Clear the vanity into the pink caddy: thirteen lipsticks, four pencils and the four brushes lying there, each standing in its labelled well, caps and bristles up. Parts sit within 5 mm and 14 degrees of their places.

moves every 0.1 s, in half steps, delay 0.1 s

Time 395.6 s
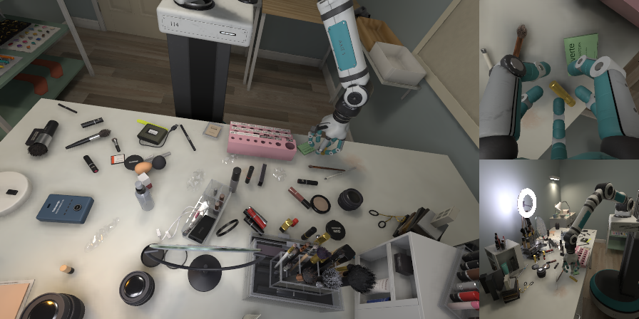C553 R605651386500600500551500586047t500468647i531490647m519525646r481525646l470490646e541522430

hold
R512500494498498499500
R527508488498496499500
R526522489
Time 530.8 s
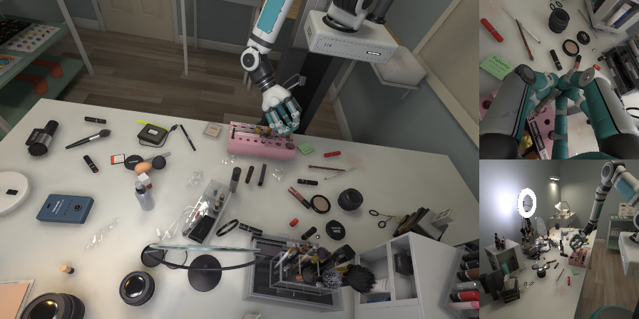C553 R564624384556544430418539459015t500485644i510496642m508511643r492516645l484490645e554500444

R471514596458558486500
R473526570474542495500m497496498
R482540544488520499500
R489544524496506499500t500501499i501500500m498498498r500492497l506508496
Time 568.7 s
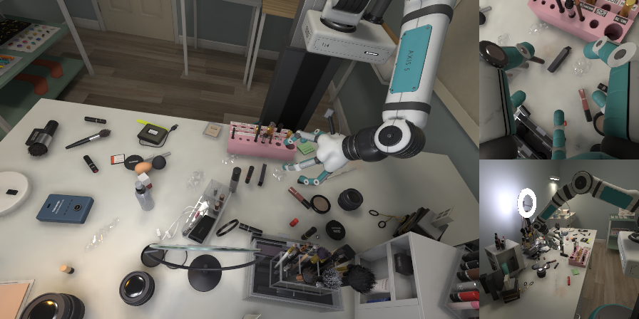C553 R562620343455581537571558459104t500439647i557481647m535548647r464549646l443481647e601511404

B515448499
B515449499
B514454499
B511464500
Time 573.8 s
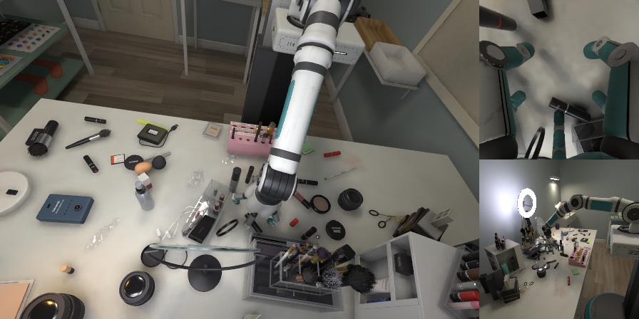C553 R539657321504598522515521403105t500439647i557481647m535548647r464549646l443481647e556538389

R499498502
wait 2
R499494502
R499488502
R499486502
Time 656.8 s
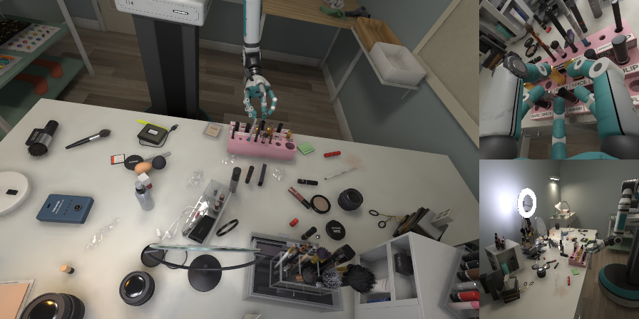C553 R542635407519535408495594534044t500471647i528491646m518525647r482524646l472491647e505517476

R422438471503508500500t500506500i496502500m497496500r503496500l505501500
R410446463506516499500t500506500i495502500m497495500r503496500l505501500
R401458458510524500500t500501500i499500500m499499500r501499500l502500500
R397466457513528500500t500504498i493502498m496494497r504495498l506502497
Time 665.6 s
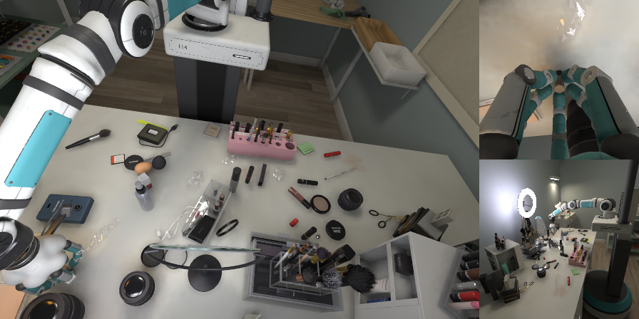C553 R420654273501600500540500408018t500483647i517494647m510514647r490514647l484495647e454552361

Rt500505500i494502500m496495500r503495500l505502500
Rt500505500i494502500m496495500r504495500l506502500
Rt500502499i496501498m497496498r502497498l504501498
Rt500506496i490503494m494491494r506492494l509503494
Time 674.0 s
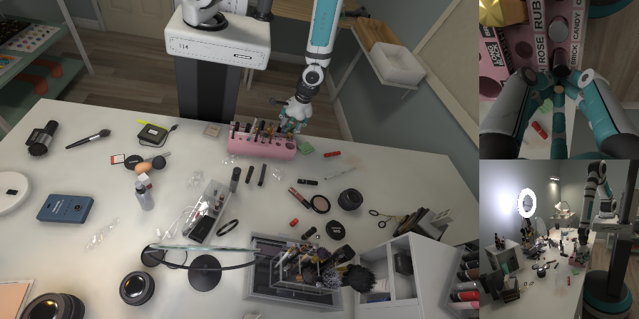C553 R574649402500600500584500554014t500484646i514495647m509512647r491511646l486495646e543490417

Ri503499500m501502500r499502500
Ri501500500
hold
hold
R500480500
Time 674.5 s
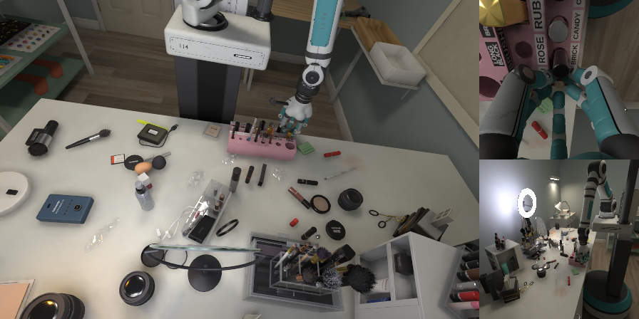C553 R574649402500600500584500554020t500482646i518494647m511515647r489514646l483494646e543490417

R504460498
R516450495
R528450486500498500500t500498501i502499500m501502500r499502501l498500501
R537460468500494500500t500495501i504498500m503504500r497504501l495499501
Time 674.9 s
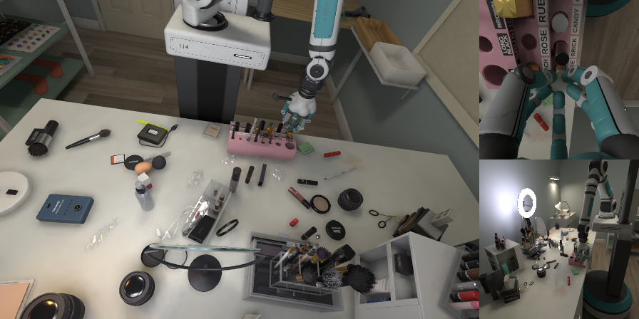C553 R576642401500600500584500554020t500482646i518494647m511515647r489514646l483494646e539486419

R540472447497488500500t500496500r497504500
R531488418496480502500i503499500l497499500
R519500394495474504500
R504506385491468506500
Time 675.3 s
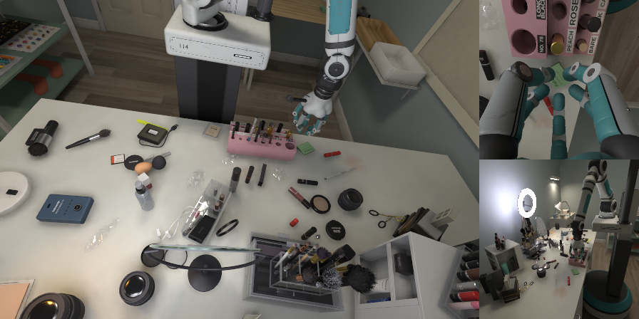C553 R585636386499600498577502564029t500477647i521493647m513519647r487518646l478493647e538488413

R491510386484462508500
R485508386479458512500
R481506388472456514500
R484500388465452516500
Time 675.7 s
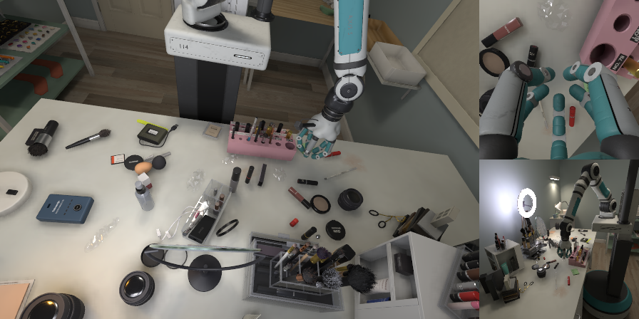C553 R584638363495599488558513580030t500477646i522493647m514519647r486519646l478493647e539492405

R491494388462448517500
R500492390466448515500
R506494389470454513500
R502500391477468508500
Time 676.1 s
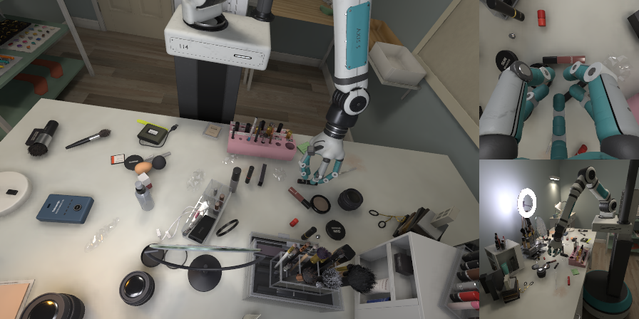C553 R582637337493592462522539589030t500477646i522493647m514519647r486519646l478493647e540497399

R495506401485480504500
R491506423
R489504449
R492502477
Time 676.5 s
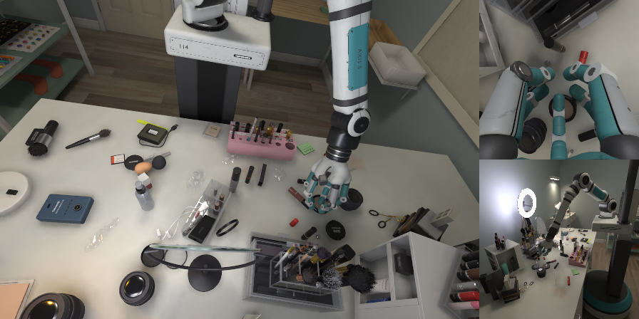C553 R581639315497587451505549587030t500477646i522493647m514519647r486519646l478493647e539504391

hold
R499498502
hold
R497500498
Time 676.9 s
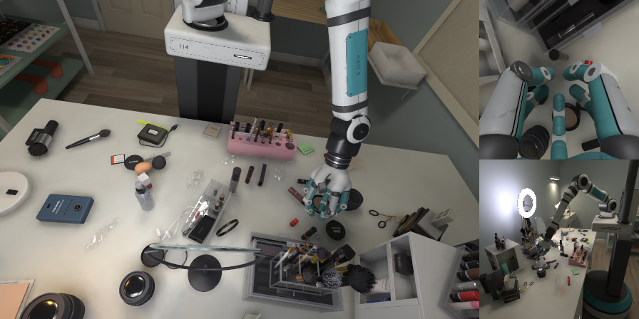C553 R581639312497587450505550587030t500477646i522493647m514519647r486519646l478493647e538505389

R489504482
R481508466
R483518462
R487528468
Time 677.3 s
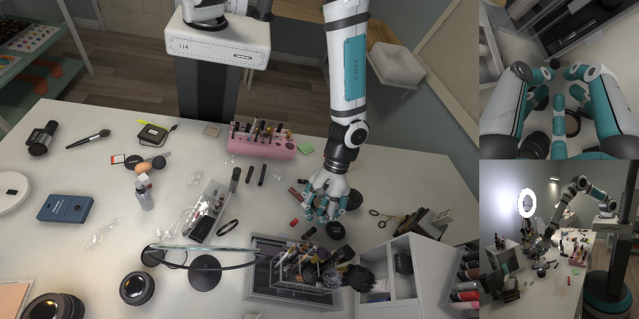C553 R579640307497587450505550587030t500477646i522493647m514519647r486519646l478493647e537507387

R492530477
R495526484
R496514492
R498502499
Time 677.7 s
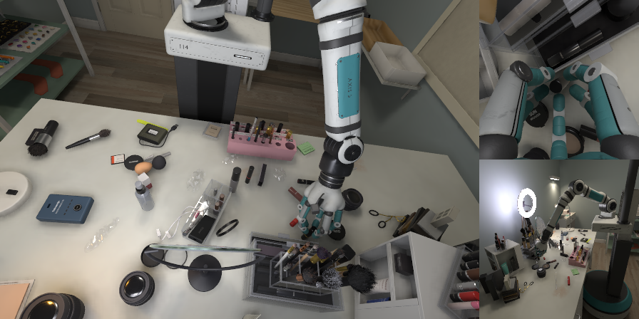C553 R577647301497587451505550587030t500477646i522493647m514519647r486519646l478493647e537514382

hold
Rt500502500i498501500m499498500r501499500l502501500
R499498502t500505500i495502500m497495500r503496500l505502500
Rl505502500
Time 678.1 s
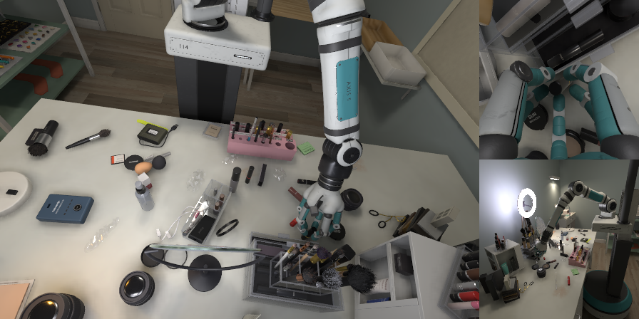C553 R577648301497587450505550587029t500478646i522493647m513519647r486518646l478493647e537514382

Rt500505500i495502500m496495500r503496500l506502500
Rt500505500i495502500m496495500r503496500l506502500
Rt500505500i495502500m498497500r503496500l506502500
Rt500500499i494502500m499499499r501500500l502500500
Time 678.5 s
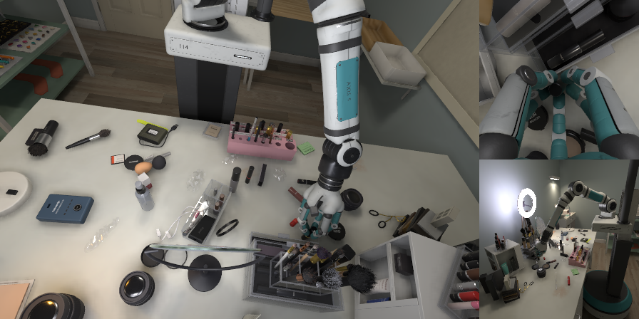C553 R577648301497587450505550587018t500483647i516495647m510514648r489514647l484495647e537514382

Rt500504497i495501497m496494496r503496497l506502496
Rt500508495i490503493m492489493r506491494l511503493
Rt500512494i485505490m489485490r510487491l516505490
Ri485505490l516505490
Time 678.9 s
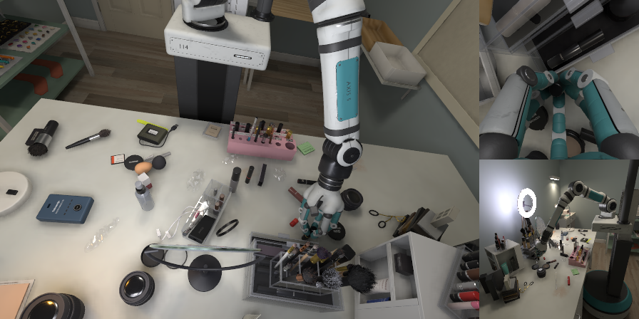C553 R577648301497587450505550587016t500484646i514495647m510513647r490513646l486496647e537514382

Rl516505490
Rm489486490l516504490
Rr510488491
Rl516503491
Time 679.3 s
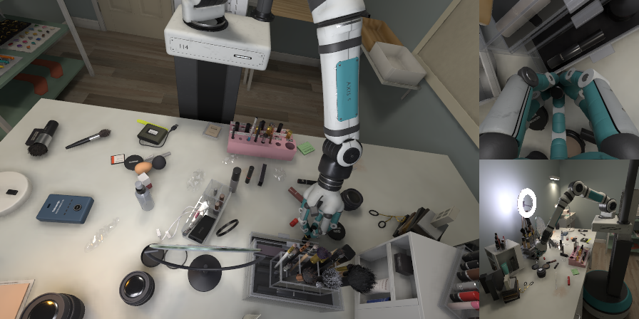C553 R577648301497587450505550587014t500486646i513496646m509512647r490512646l486497646e537514382

hold
hold
R498496503
hold
hold
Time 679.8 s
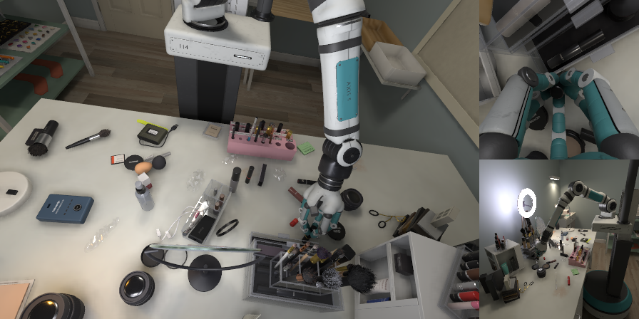C553 R577648301497587450505550587014t500486646i513496646m509512647r490512646l486496647e537514382

hold
R500482507
R499466514
R499458534
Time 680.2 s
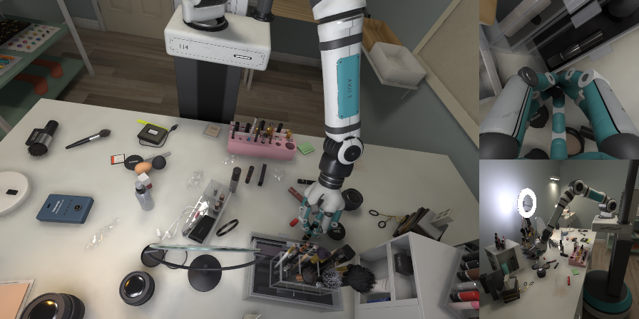C553 R577645302497587450505550587014t500486646i513496646m509512647r490512646l486496647e537513382

R498456559502508497500
R496450585504534488500t500508496r511489491
R493444602504560481500
R490444610507576478500
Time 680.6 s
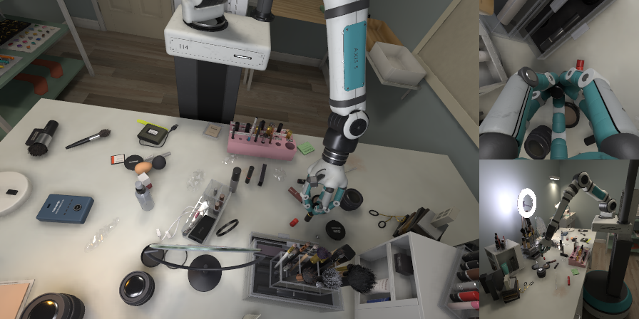C553 R577635316494588453523547585014t500486646i513496646m509512647r491512646l486496647e536502390

R487450613508584476500
R483456615508586479500
R482460617510584483500
R484464618513582490500
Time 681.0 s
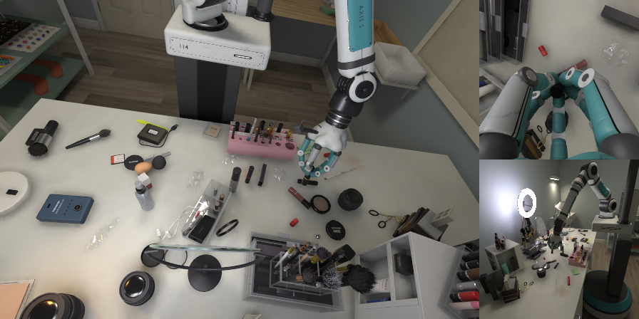C553 R573625341483592464576535555014t500486646i513496646m509512647r491512646l486496647e534490403

R484468621512580497500m488487490
R489476622512574504500
R487486620514564508500
R480510613511544508500
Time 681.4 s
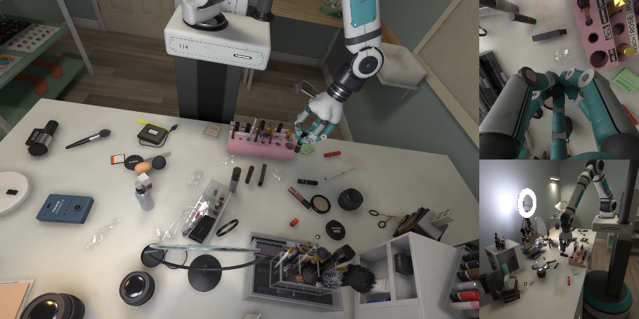C553 R570619368470594485595531508014t500486646i513496646m509512647r491512646l486496647e532483413

R473532602508526506500
R470542583505512504500
R473542560
R478538536503502500500
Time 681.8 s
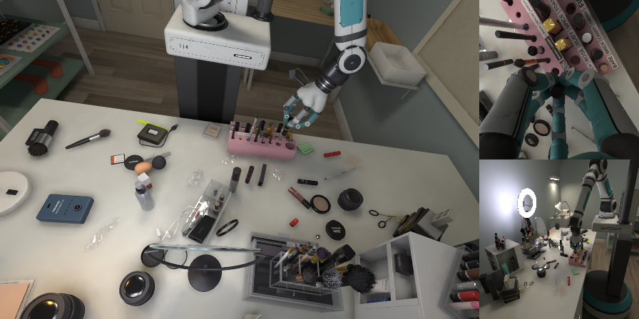C553 R564626388464593495593535493014t500486646i513496646m509512647r491512646l486496647e535483418

R486532519
R493518510
hold
Ri486506492r512489491l517503491
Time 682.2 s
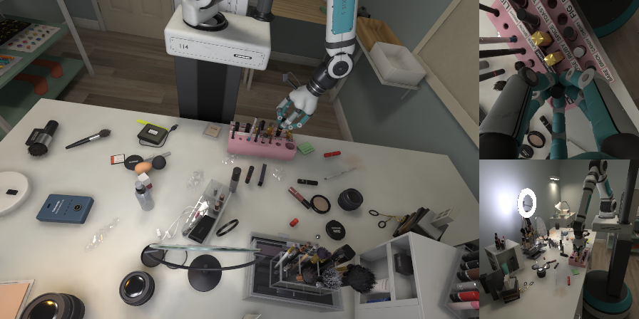C553 R562632392464593496593535493014t500486646i513496646m509512647r491512646l486496647e538485418

hold
hold
hold
R498500499
hold
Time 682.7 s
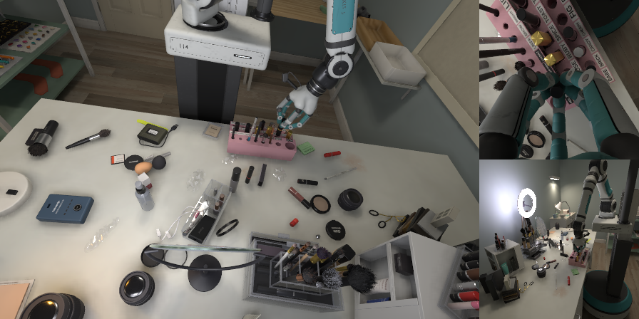C553 R562632392465593496593535493014t500486646i514496646m509512647r491512646l487496647e538485418

hold
hold
R497512500502500497500
R497522498506500495500
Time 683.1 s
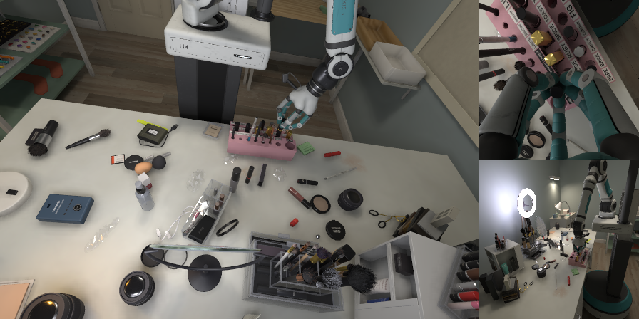C553 R562632392465594496594535493014t500486646i514496646m509512647r491512646l487496647e538485418

R497522498505500496500
R497516500
R498516503
R499518502
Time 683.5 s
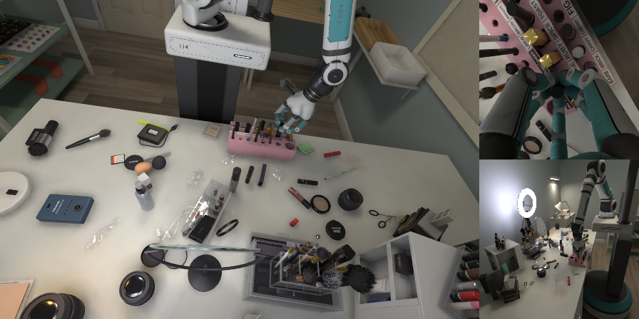C553 R562637392467594499594533494014t500486646i514496646m509512647r491512646l487496647e540488415

R499520502
R497518500
R497514500
R500506500
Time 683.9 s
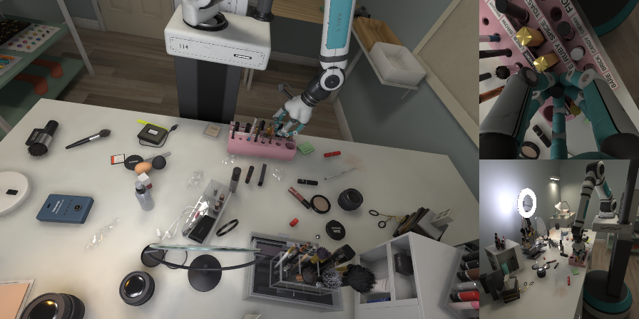C553 R562642392467594499594533494014t500486646i514496646m509512647r491512646l487496647e543491414

hold
hold
Rt500507496r512489490l517503489
hold
R497500500t500506497i488504493m491490493r509492493l513503492
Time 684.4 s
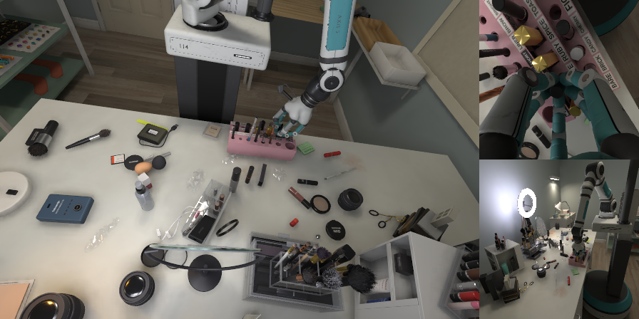C553 R562642392467594499594533494014t500486646i514496646m509512647r491512646l487496647e543491413

Rt500502499i496501498m497497498r503497498l504501498
Rt500499500i501500500m500501500r500501500l500500501
Rr500501500l499500500
Rt500499500m500501500r500501500
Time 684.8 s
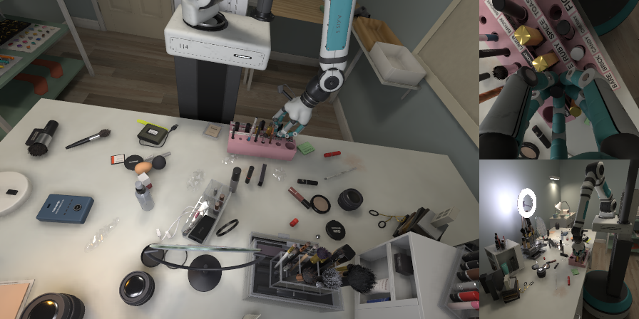C553 R562642392467594499594533494017t500484646i515495647m510513647r490513647l485496647e543491413

Ri501500500m500501500r500501500l499500500
Rt500497500i503499500m502502500r499502500l498499500
Ri503499499m502503499r498503499l497499499
R499498502r499502500
Ri502499500l497499500
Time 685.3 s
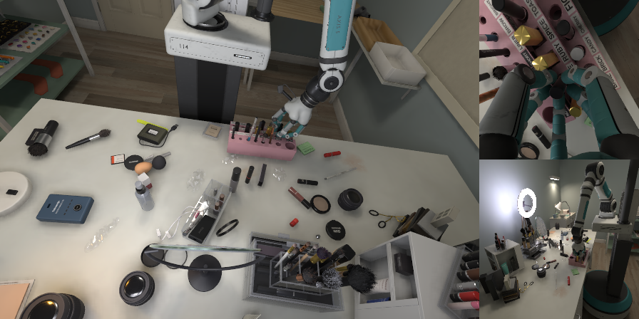C553 R562643392467594499594533494022t500481646i518495646m511516647r488516646l483495646e543492413

hold
Rt500499500l499499500
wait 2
R503478500m500499500
R506454499
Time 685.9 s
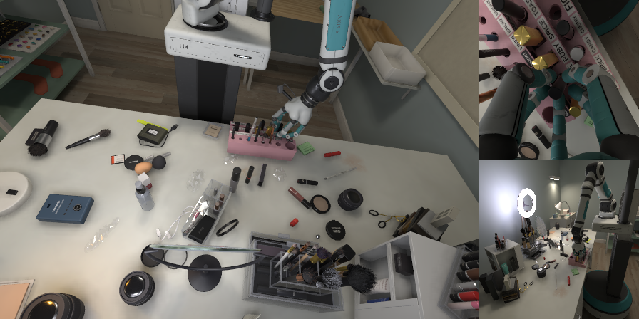C553 R562642392467594499594533494024t500480646i519494646m512517647r488516646l481494646e542490414

R507442498
R505438496t500497500i502499500m501502500r499502500l498499500
R504430495t500494500i506498500m503505500r497505500l495498500
R498426493500502500500t500491500i509497500m505508500r495507500l492497500
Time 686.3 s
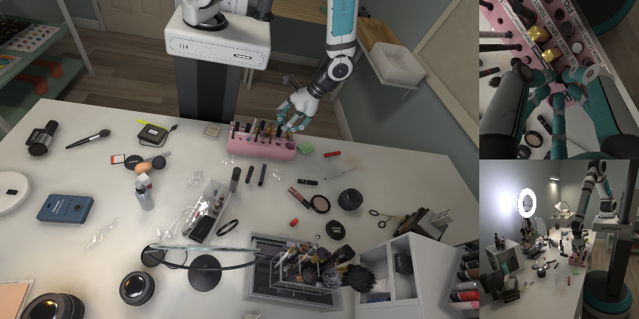C553 R564631391467594499594533494025t500479646i519494646m512516647r488517646l480494646e537485417

R484430485498510499500t500490500i511496500m506509500r493509500l490497500
R464438475500522497500t500492500m505507500l491497500
R433450462502540494500
R409462451502558491500
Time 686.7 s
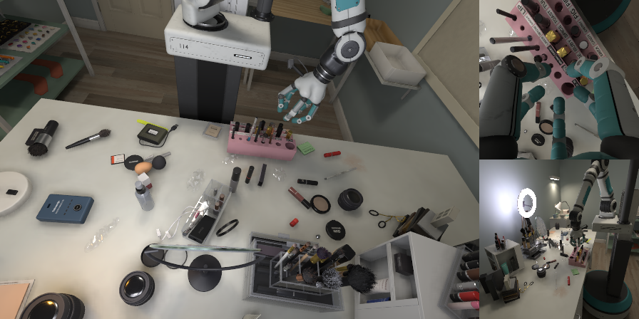C553 R560616388469595501594531486046t500468646i530490646m518525646r482525646l471490646e525477420

R392476451502568491500
R384488458499574492500
R380498467497580490500
R376502475496582492500
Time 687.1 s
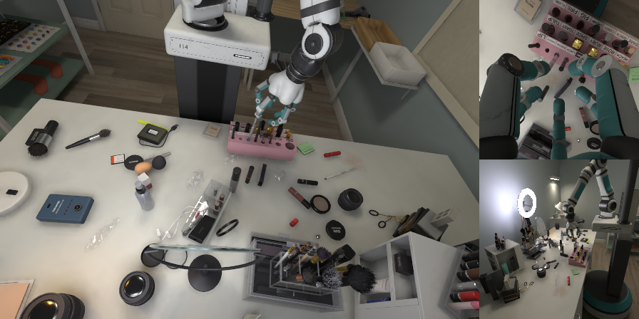C553 R538610378480597515577525442051t500466646i532490646m519527646r480527646l468489646e508471417

R376506482495582494500
R376508485494584495500
R377510487494584498500
R376512492493582500500
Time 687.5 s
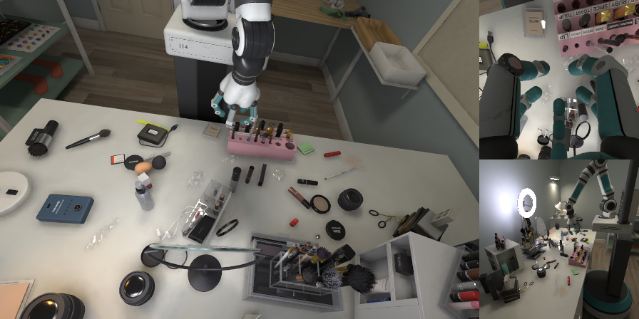C553 R511612373499598519528519406051t500466646i532490646m519527646r480527646l468489646e494468418

R375512493492580504500
R376514495492576507500
R376516495494572508500
R377516497494566508500
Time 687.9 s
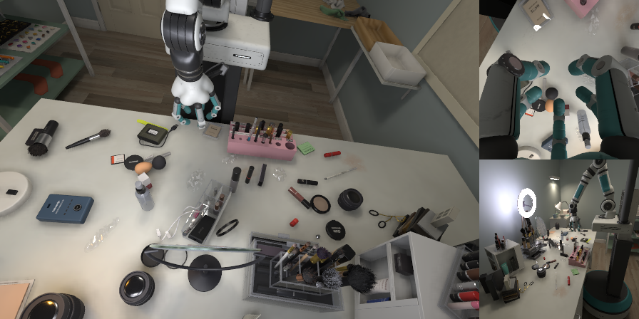C553 R484615370508599512467514406051t500466646i532490646m519527646r480527646l468489646e484468419

R378518499494560511500
R378520499496556512500
R377522500497550510500
R379524504497544510500
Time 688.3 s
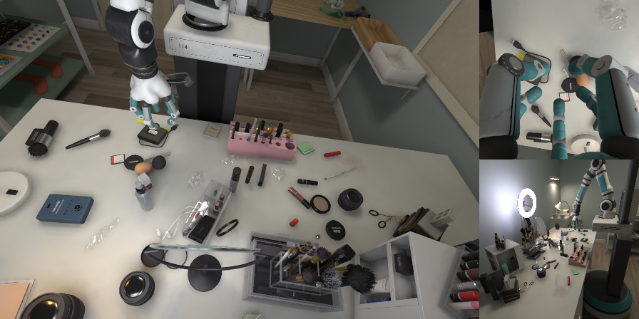C553 R457619369507600504427508432051t500466646i532490646m519527646r480527646l468489646e474469415

R379528504497538510500
R381532505497532508500
R382538507498526506500
R385544506498520506500
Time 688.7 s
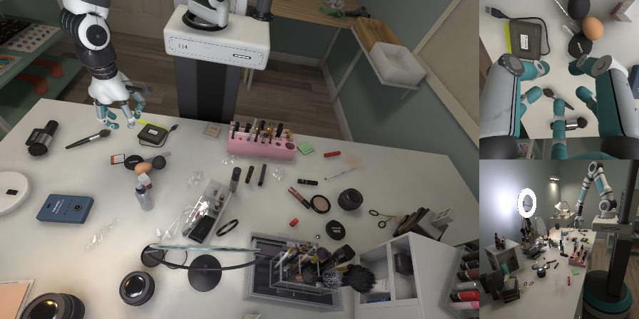C553 R427626371502600501408502460051t500466646i532490646m519527646r480527646l468489646e456477409

R388550503499512504500
R392556501500506503500
R399560504
R411560508
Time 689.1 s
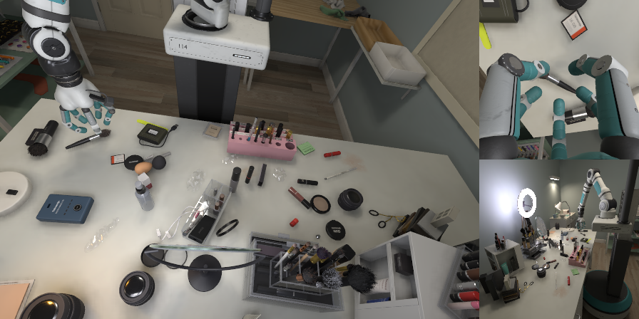C553 R406636371501600500405501469051t500466646i532490646m519527646r480527646l468489646e443485405

R434548508
R455534506
R479516504
R496504502
